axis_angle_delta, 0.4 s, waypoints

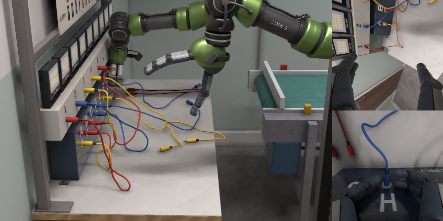R 620 -330 72, 11 6 -99, -12 99 5, 24, tips 0 -21 130, 12 20 131, -12 20 130. L 389 252 260, 71 7 -70, -70 -7 -71, 126, tips 0 75 145, 12 -74 147, -12 -74 147. Base. Camera 336 1355 645, 6 -93 -37, -100 -6 -2

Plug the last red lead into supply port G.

right position: -2.7 -3.9 1.2; rotation: 0.13 0.98 -0.12 0.1; thumb: 0.0 0.0 0.0; index: 0.0 -0.1 0.0; middle: 0.0 0.0 0.0
left position: 0.0 0.0 0.0; index: 0.0 0.0 0.0; middle: 0.0 0.0 0.0
base: 0.0 0.0 0.0
